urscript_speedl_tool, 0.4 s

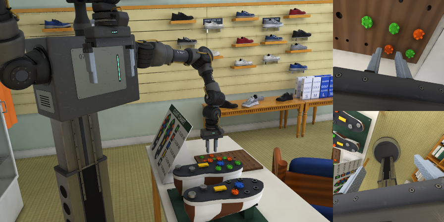R -144 87 660, 0 100 0, -65 0 -76, 110. L 213 593 1246, -1 100 0, -98 -1 -19, 31. Base. Camera 1442, -1 28 96, 100 5 0

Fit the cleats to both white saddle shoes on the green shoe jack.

speedl(in_tool([0.000, 0.000, 0.000, 0.00, 0.00, 0.00]), a=5) # right
rq_move(0) # right
speedl(in_tool([-0.001, 0.001, 0.006, 0.00, 0.00, 0.00]), a=5) # left
rq_move(184) # left
set_base([0.000, 0.000, 0.000])
